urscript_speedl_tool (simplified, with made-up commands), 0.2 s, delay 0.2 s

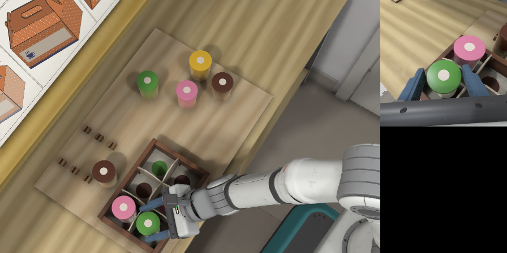R -94 1233 209, -76 63 -16, -20 0 98, 59. Base. Camera 1334, 0 94 34, 100 0 0

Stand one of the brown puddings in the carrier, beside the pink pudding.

speedl(in_tool([0.018, 0.000, -0.015, 0.00, 0.00, 0.00]), a=5)
rq_move(97)
set_base([0.000, 0.000, 0.00])
